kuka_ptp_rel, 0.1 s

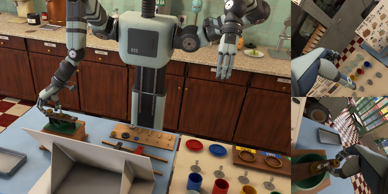R joints 134 3 5 122 34 10 51, 463 -302 163, -1 0 -100, 63 -78 -1, 32, tips 13 17 105, 20 62 105, 5 62 105, -8 34 55. L joints 170 61 47 110 79 -17 -47, 438 344 445, 0 0 -100, -100 0 0, 81, tips 13 10 103, 18 -89 104, 3 -89 105, -11 -90 102. Torso joints 814. Base. Camera 1241 282 776, -84 -19 -51, -25 97 6

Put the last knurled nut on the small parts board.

R: PTP_REL {A1 -1.98, A2 -1.08, A3 1.44, A4 -4.81, A5 3.84, A6 -9.35, A7 8.34}
R: GRIP(31.7)
